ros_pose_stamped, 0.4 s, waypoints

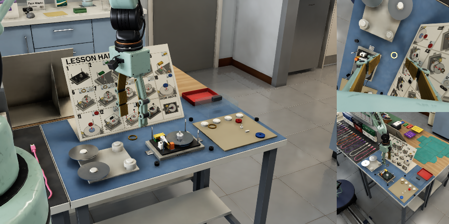R 693 312 88, 0 -2 -100, 15 99 -2, 100. Base. Camera -110 -517 665, 69 57 -44, 64 -77 0
pose: {position: {x: 0.6930, y: 0.3122, z: 0.0883}, orientation: {x: 0.073, y: 0.997, z: -0.009, w: 0.001}}
gripper: {position: 0.0998}
base: {forward: 0.0000, left: 0.0000, turn_left: 0.000}

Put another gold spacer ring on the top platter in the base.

pose: {position: {x: 0.6913, y: 0.3172, z: 0.0601}, orientation: {x: 0.073, y: 0.997, z: 0.000, w: 0.000}}
base: {forward: 0.0001, left: 0.0000, turn_left: 0.000}
